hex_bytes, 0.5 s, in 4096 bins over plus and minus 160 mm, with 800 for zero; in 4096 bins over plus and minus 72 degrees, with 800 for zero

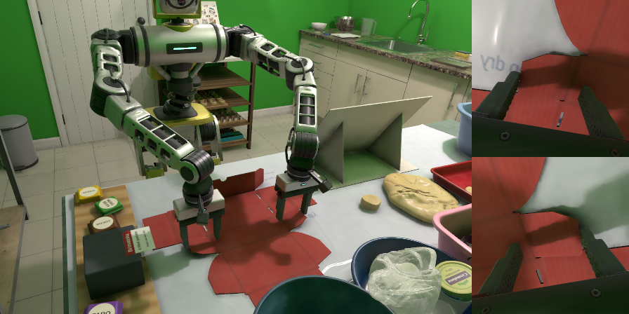R -65 578 628, 4 100 2, -91 4 -42, 70. L 176 578 741, -4 100 -2, -90 -4 -43, 72. Base. Camera 606, 2 48 88, 100 -3 0

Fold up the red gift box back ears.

7F686A7DA84D80780660380878B7DC7B97FF7FC5CB800800800
